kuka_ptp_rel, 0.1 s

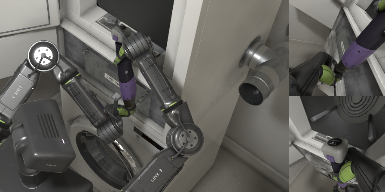R joints 108 14 -69 78 83 -87 80, 521 54 429, -12 45 -88, 99 -5 -16, 29, tips 15 21 124, 21 62 124, 4 69 126, -12 71 121, -28 79 109. L joints 121 -1 -113 112 73 -93 -137, 474 -17 251, 81 -30 -50, -12 -93 36, 12, tips 17 -29 124, 16 -66 125, 7 -46 63, -10 -43 56, -22 -41 51. Torso joints 366. Base. Camera -388 -498 1583, 56 28 -78, 53 -85 8

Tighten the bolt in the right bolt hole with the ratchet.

R: GRIP(14.5)
L: GRIP(0.0)
